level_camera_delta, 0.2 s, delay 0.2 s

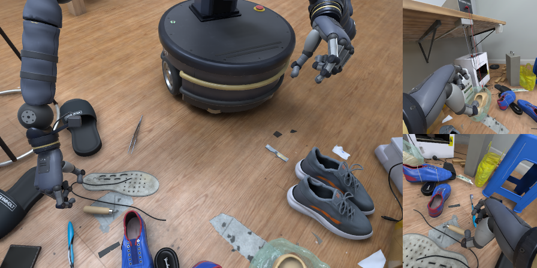R -281 653 324, 38 93 -2, -6 0 -100, 26, tips 16 18 106, 16 75 107, 6 43 75, -10 40 66, -22 39 60. L 232 320 428, -39 74 -55, -24 50 83, 41, tips 15 -9 117, 15 -86 118, 6 -43 75, -10 -40 66, -22 -39 60. Camera 765, 5 77 64, 100 -7 0

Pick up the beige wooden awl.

R500522500500500500499t501500501i500500500m500500500r500500500l500500500 L500522500t500500500m500500500r500500500l500501500
